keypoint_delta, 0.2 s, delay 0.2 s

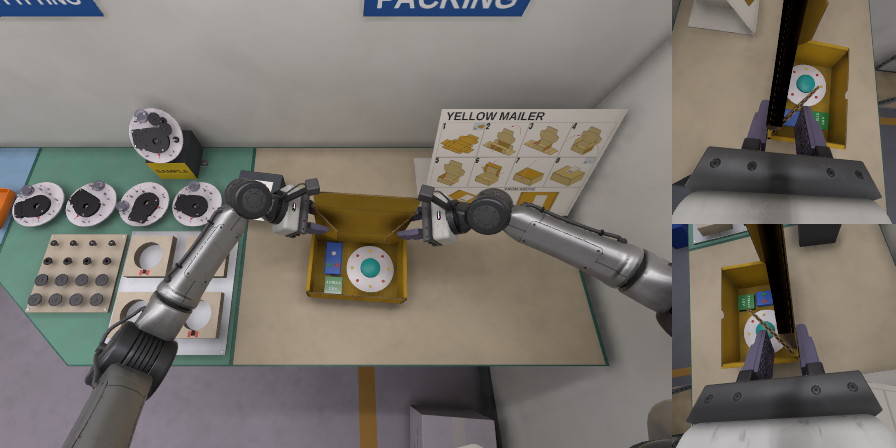R 154 650 248, -76 64 7, 5 -5 100, 30. L -35 650 261, 77 64 -1, -5 5 -100, 32. Base. Head -11 69. Camera 834, 0 93 36, 100 0 0

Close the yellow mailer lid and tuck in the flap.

R499500499500500508500500496 L500499506502499533499501469 B500500500 E499500
